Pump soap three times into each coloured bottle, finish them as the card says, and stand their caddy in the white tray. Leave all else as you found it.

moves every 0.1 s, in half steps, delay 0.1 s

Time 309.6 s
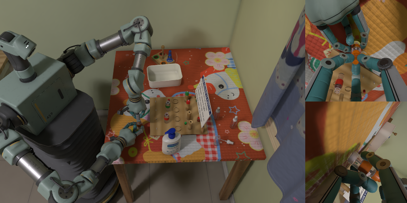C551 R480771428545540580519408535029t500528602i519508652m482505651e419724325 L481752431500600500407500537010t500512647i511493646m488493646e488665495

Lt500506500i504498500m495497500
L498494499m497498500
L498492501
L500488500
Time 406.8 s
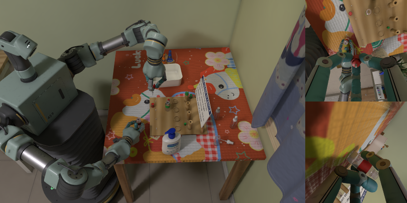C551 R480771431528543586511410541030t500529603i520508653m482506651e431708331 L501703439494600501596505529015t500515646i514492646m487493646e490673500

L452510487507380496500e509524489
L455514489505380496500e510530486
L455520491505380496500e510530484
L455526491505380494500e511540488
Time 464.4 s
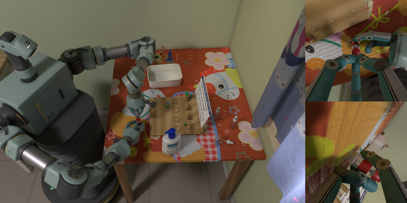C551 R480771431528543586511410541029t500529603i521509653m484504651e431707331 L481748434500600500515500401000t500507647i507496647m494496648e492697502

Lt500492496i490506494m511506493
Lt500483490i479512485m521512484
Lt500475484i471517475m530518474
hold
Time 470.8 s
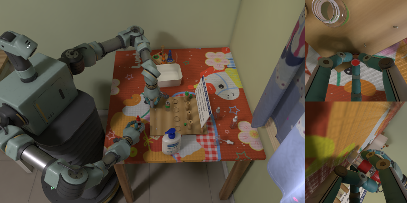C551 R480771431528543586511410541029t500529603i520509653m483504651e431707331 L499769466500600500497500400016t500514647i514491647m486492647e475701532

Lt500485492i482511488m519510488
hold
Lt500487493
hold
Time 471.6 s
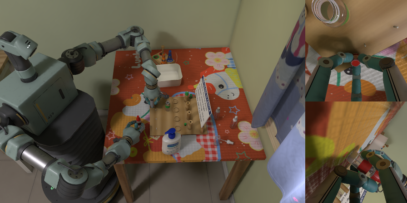C551 R480771431528543586511410541029t500529603i520509653m483504651e431707331 L499769466500600500497500400013t500513646i513493646m487493646e475701532

L484442476
L468424449
L452416418
L439414395i483509490
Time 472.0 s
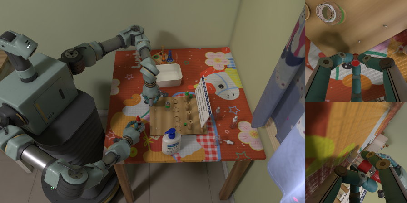C551 R480771431528543586511410541029t500529603i520509653m483504651e431707331 L496760461500600500497500400013t500513646i513493646m487493646e479698527

L432418385
L429426384
L438446400
L452474425
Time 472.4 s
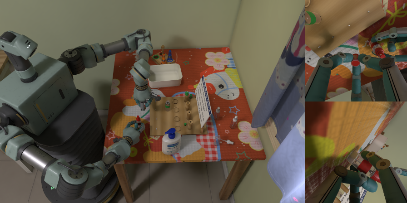C551 R480771431528543586511410541029t500529603i520509653m483504651e431707331 L487748444501600500497500400013t500513646i513492646m487493646e487695514

L470494455
L485502477
hold
Lm520509488
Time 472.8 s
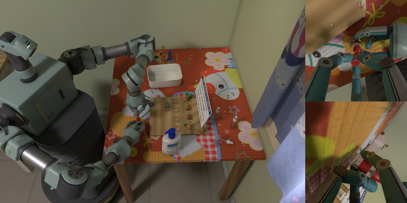C551 R480771431528543586511410541029t500529603i520509653m483504651e431707331 L481745434500600500497500400013t500513646i513492646m487493646e492694503

hold
hold
L498508499t500485492i479511487m523510485
L497518497t500481489i474514482m527513480
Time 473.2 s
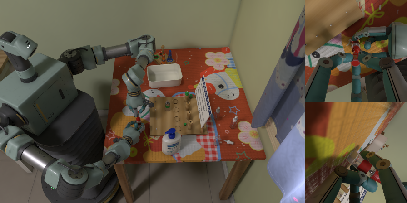C551 R480771431528543586511410541029t500529603i520509653m483504651e431707331 L481745434500600500497500400012t500513646i513492646m487493646e492695502

L498526499t500480488i473514481m528514479
L498526499
L498524499
L498522499
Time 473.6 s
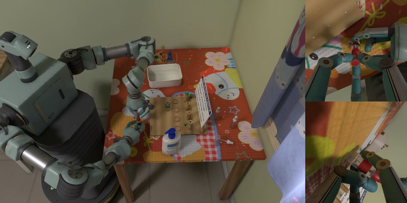C551 R480771431528543586511410541029t500529603i520509653m483504651e431707331 L481749434500600500497500400012t500512645i513492646m487493646e492697502

L498518499
L498516501
L498514501
L498516501
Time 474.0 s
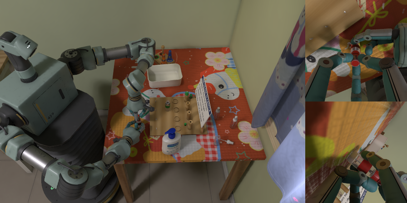C551 R480771431528543586511410541029t500529603i520509653m483504651e431707331 L481753434500600500497500400012t500512645i513492646m487493646e492699502

L498520501m528513480
L498522501
L498522501t500480488i474515481m527515481
hold
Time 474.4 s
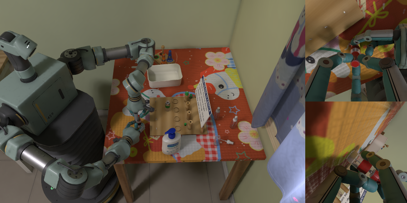C551 R480771431529543586511410541029t500529603i520509653m483504651e431707331 L481754433501600500497500400011t500512645i513492645m487493645e491700503

hold
hold
Ri504503500m495504500
Ri511508498m490509498
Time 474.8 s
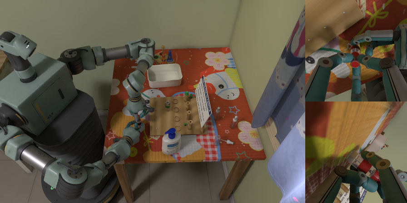C551 R480771431529543586511410541029t500529603i520509653m483504651e431707331 L481754433501600500497500400011t500511645i513493645m487493645e491700502

Rm490510498
Ri511508498m490510498
Ri504503497m492507498
Ri500501497m496503498
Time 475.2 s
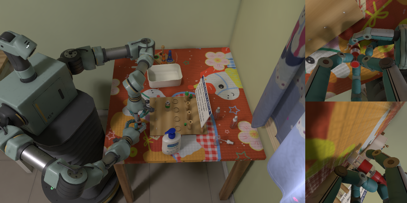C551 R480771431528543586511410542045t500529603i529516651m474513649e431707331 L481754433501600500497500400011t500511645i513493645m487493645e491700502

hold
Ri499500498m500500499
hold
hold
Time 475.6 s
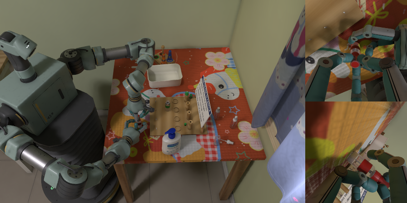C551 R480771431528543586511410542048t500529603i529517648m470516647e431707331 L481754433501600500497500400011t500511645i513493645m487493645e491700502

hold
hold
hold
L497498503
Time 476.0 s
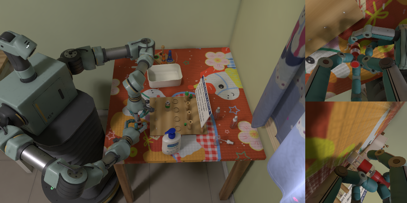C551 R480771431528543586511410542048t500529603i529517647m470516647e431707331 L481754433501600500497500400011t500511645i513493645m487493645e491700502

L496476501
L496450501
L494424502
L488412514501496498500
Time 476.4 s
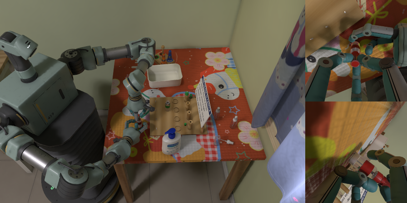C551 R481771431528543586511410542048t500529603i529517647m470516647e431707331 L481751434500600500497500400011t500512645i513493645m487493646e492698502

L479410534501492498500
L465410563501488496500
L454408589501486496500
L446412611501484496500
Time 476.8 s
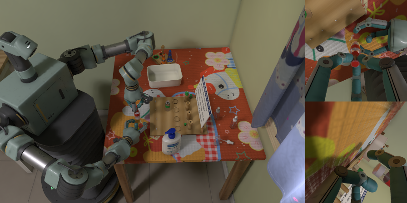C551 R480771431528543586511410542048t500529603i529517647m470516647e431707331 L477735440502600500502500400011t500512645i513492645m487493646e489687509

L445416623501484496500
L452426632502482493500
L463436641502480493500
L480452648502480493500
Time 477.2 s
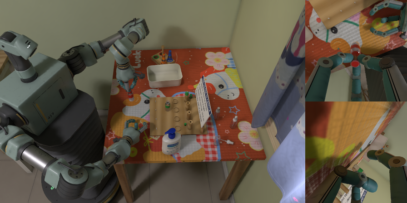C551 R480771431528543586511410542048t500529603i529517647m470516647e431707331 L470722459505600500510500401011t500512645i513492645m487493646e480682524

L494466652500480494500
L510480656500480494500
L520490655500482494500
L526496655501482496500
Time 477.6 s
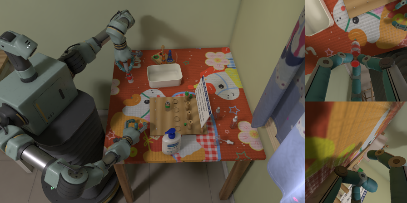C551 R480771431528543586511410542048t500529603i529517647m470516647e431707331 L469716488510600501524499403011t500512645i513492645m487493646e453689551

Re501500502 L528498655501482496500e354536571
Re501502502 L529498658500480494500e347506561
Re501504502 L528496661502480491500e347480548
L530498660502480491500e361462532
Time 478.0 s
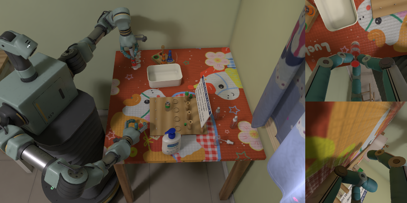C551 R480771431528543586511410542048t500529603i529517647m470516647e431707331 L473716510512599500532497405011t500512645i513492645m487493646e435694560

L536500659502482491500e383458521
L545508656502480491500
L556520650502480491500i475516482m528514480
L568540640500480492500
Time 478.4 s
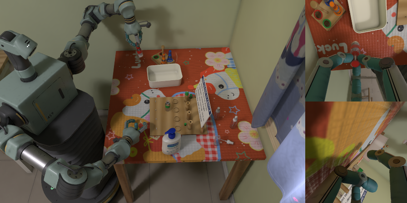C551 R480770431528543586511410542048t500529603i529517647m470516647e431708331 L479716537516599501543495410011t500512645i513492645m487493646e414688564

L579554629500480492500e525526499
L589566615500482492500
L595574601502484491500
L593580587502484491500
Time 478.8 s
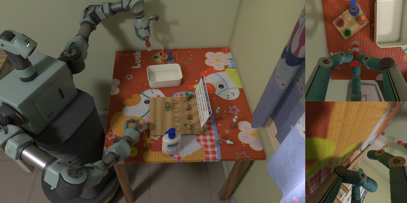C551 R480771431528543586511410542048t500529603i529517647m470516647e431708331 L494726561520598502553491416011t500512645i513493645m487493646e417692564

L583580575500484494500
L563572556500488494500
L540556536501490496500e537524491
L518534518
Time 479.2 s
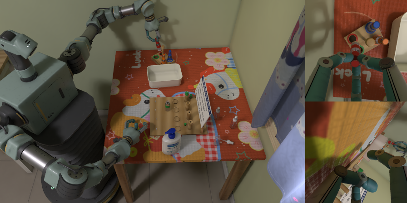C551 R480771431528543586511410542048t500529603i529517647m470516647e431708331 L506738572523597502559488420011t500512645i513493645m487493646e424695563

L506514506i474515481m527515479
hold
hold
hold
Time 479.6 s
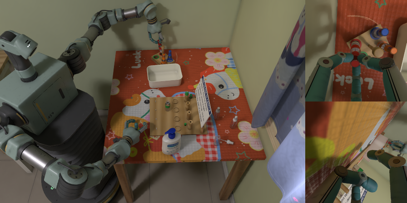C551 R480771431528543586511410542048t500529603i529517647m470516647e431708331 L509742575524597504561488422011t500512645i513493645m487493645e426697563

hold
hold
hold
L491508498502502491500
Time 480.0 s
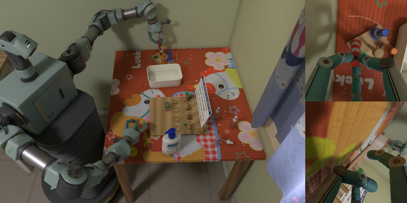C551 R480771431528543586511410542048t500529603i529517647m470516647e431708331 L509743575524597504561488422011t500512645i513493645m487493645e426697563

L489518497502502485500
L487524498
L491520497500500492500
L491514497
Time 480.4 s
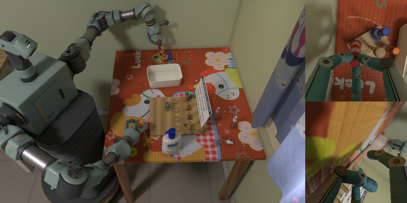C551 R480771431528543586511410542048t500529603i529517647m470516647e431708331 L508745574529595504560485421011t500512645i513493645m487493645e422700563

L489508497500500500500
L498502499498500509500
L509498502498500520500
L521496502496500528500
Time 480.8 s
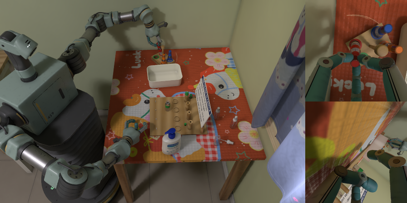C551 R480771431528543586511410542048t500529603i529517647m470516647e431708331 L507748574528596504560486421011t500512645i513493645m487493645e423699563

L528496502495500533500
L530500501495500533500
L528504502496500528500
L521510502497500524500
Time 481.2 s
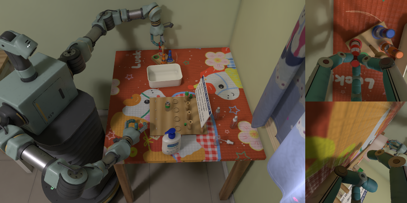C551 R480771431528543586511410542048t500529603i529517647m470516647e431708331 L511748575512599501562494422011t500512645i513493645m487493645e435695560

L515514502499500517500
L508516500
L502514499
L498508501
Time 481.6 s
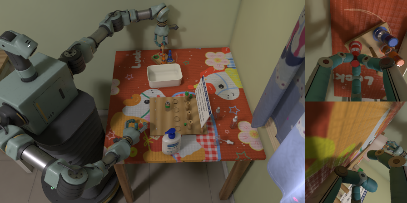C551 R480771431528543586511410542048t500529603i529517647m470516647e431708331 L515751575500600500562499422011t500512645i513493645m487493645e446694555

Lt500481489i473514481m527515480
L498498499
hold
hold
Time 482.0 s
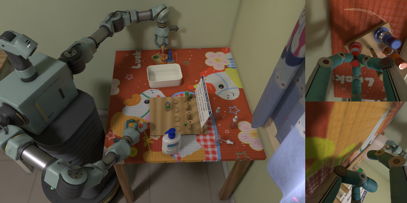C551 R480771431528543586511410542048t500529603i529517647m470516647e431708331 L515752575500600500562500422011t500512645i513493645m487494645e447694555

hold
hold
hold
hold
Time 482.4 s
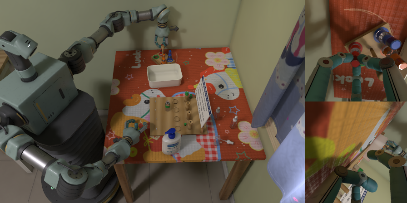C551 R480771431528543586511410542048t500529603i529517647m470516647e431708331 L515752575500600500562500422012t500512645i513492645m487494645e447694555

hold
hold
hold
R503478503500502500500 Lt500490495i486508492m515508492
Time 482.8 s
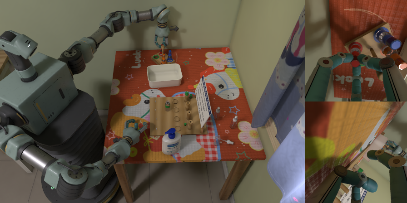C551 R480771431528543586511410542048t500529603i529517647m470516647e431708331 L515752575500600500562500422012t500512645i513492645m487494645e447694555

R509456510500504500500 Lt500499500i499500500m501500500
R522434518500508500500 Lt500501500i501499500m499499500
R536428529500510500500 L498494499t500503500i502499500m498499500
R559428543502512499500 L498476499t500504499i503499499m498499499
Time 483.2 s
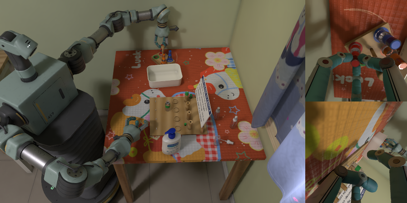C551 R482765433530543585512410541048t500529603i529517647m470516647e431704331 L515752575500600500562500422015t500513646i514491646m485493646e447694555

R577436554502514501500 L498454499t500508500i506497500m495497500
R590446563502514501500 L496426495t500508500m495496500
R596454567502514499500 L496412487500502500500t500506501i504498501
R594468568502514499500 L498412452500514500500t500503501
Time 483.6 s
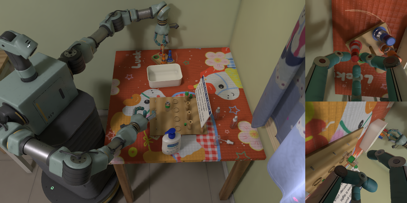C551 R494755441536543583516410540048t500529603i529517647m470516647e437697341 L515746575500600500562500422026t500521646i519489646m481490646e447693555

R591480564502514499500 L501422414500526500500
R585494560504514499500 L502440376500534500500
R577504554504512499500 L502456355500534500500
R556516539 L502468343501536502500
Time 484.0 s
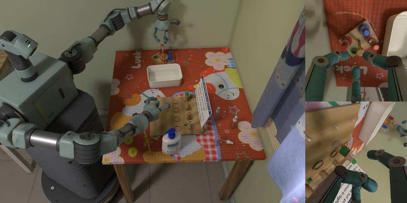C551 R512751453543541580519409537048t500529603i529517647m470516647e444695363 L515732561501600500550500413031t500524646i521488646m479488646e447691555

R530526524500506500500 L501474339500538500500
R511522509 L501478337498540501500
L501478337498540501500
L501478337498540501500
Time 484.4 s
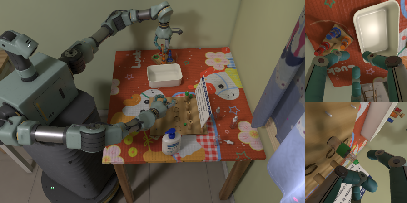C551 R518755458545541579520409536048t500529603i529517647m470516647e445698369 L516729537501600501532500405031t500524646i521488646m479488646e451691553

Re502502508 L503478338500542500500e572496449
L503478338500542500500e575490438
L503478338500542500500
L501478339498540501500
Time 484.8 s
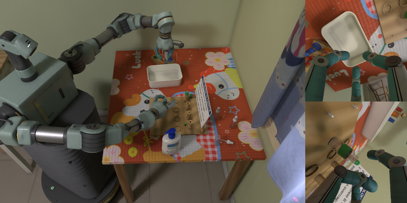C551 R519756458545541579520409536048t500529603i529517647m470516647e445699369 L518725506501600501505501400031t500524646i521488646m479488646e465690542

L501476339498540501500e579474415
L501476339498540501500e577468408
L503478338500540500500
L501480339500542500500
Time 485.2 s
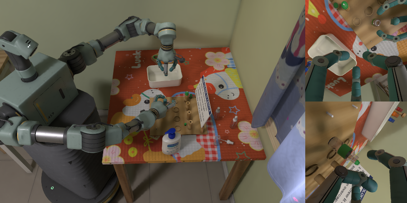C551 R519755458545541579520409536048t500529603i529517647m470516647e445698369 L519722482500600500485500401031t500524646i521488646m479488646e475687532

L503480338500542500500
L504482340500542500500
L501482339500540500500
L501484339498540499500
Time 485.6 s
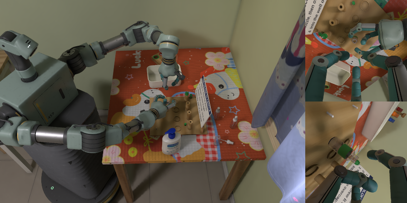C551 R519756458545541579520409536048t500529603i529517647m470516647e445698369 L520719454500600501461501408031t500524646i521488646m479488646e487682512

L501484339498540499500
L501486339498538501500e527484348
L502488341500536500500e517486342
L503496344499536498500e506492348
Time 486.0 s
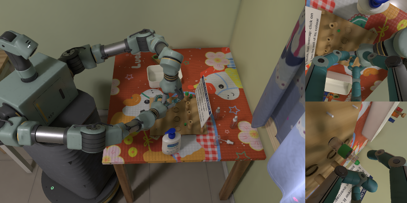C551 R519755458545541579520409536048t500529603i529517647m470516647e445698370 L521717427500600500441500420031t500524646i521488646m479488646e494678488

L501504358499534498500e497496359
L500514391499530498500
L499520427499522498500
L498516465499514498500
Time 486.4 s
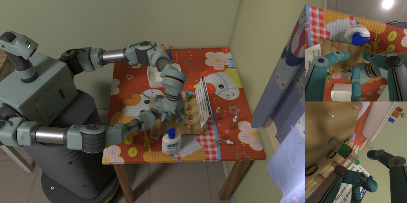C551 R519755458545541579520409536048t500529603i529517647m470516647e445698370 L522718402500600501426500433031t500524646i521488646m479488646e494677464

L498508486
hold
hold
hold
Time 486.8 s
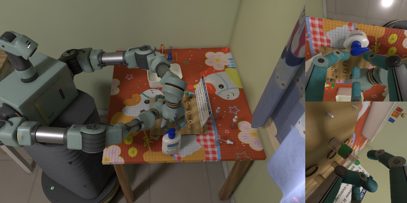C551 R519756458545541579520409536048t500529603i529517647m470516647e445698370 L522720398500600501422501438031t500524646i521488646m479488646e494678460

hold
hold
hold
R493496498
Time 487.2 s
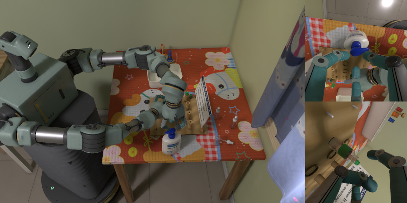C551 R519756458545541579520409536048t500529603i529517647m470516647e445698370 L522720398500600500422501438031t500524646i521488646m479488646e494678460

hold
hold
R496496499
hold
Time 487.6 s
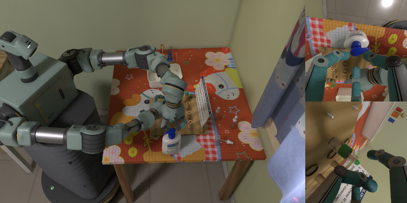C551 R518755458545541579520409536048t500529603i529517647m470516647e444698369 L522720398500600500422501438031t500524646i521488646m479488646e494678460

hold
hold
R496516501502498499500 Lt500495500i496502500m504502500
R497538503
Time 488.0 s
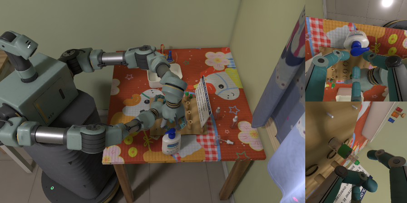C551 R518755458545541579520409536048t500529603i529517647m470516647e445699369 L522720398500600500422501438031t500523646i521488646m479488646e494678460

R497558503 Lt500495500i496502500
R497562503 Lt500495500i496502500m504502500
R496554501 Lt500495500i496502500m504502500
R496542499 Lt500495500i496502500
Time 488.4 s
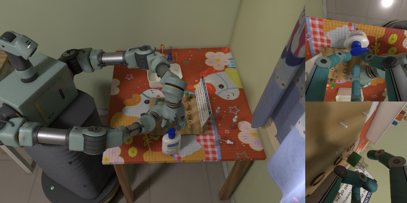C551 R519765458545540580520409535048t500529603i529517647m470516647e444708372 L522720398500600500422501438020t500517647i516491646m484491646e494678460

R496522499 Lt500495500i496502500m504502500
R496510499 Lt500495500i496502500m504502500
R496500499 Lt500495500i496502500m504502500
Lt500495500i496503500m504502500
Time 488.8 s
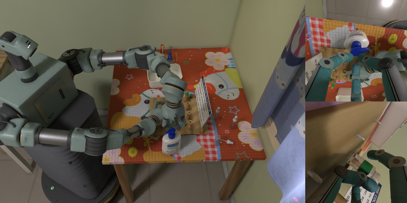C551 R519769458545540580520408535048t500529603i529517647m470516647e443711373 L522720398500600500422501438010t500511647i512493647m488493646e494678460

Lt500495500i496503500m504502500
Lt500495500i496503500m504502500
Lt500497500i495503500m504503500
Ri485492500m515492500 Li495503500m504503500
